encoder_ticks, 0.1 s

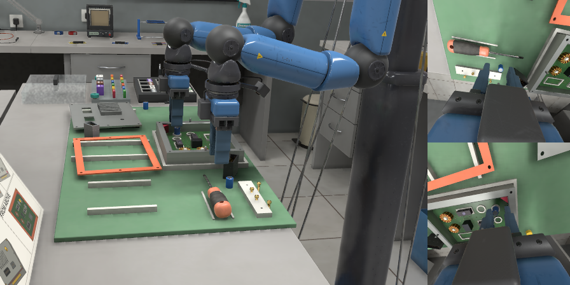R joints -22 5 93 0 -99 22, 444 -69 927, 1 0 -100, 1 -100 0, 26. L joints 6 -5 110 0 -105 -6, 399 249 953, 0 0 -100, 0 -100 0, 40. Torso joints 832. Base. Camera 637 1238 1342, -21 -92 -34, -98 20 5
1798,2110,3112,2048,926,2294,26,2116,1990,3299,2049,853,1982,40,832,0,0,2048

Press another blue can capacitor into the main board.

1865,2100,3144,2048,903,2227,48,2101,1946,3315,2049,882,1996,38,832,0,0,2048
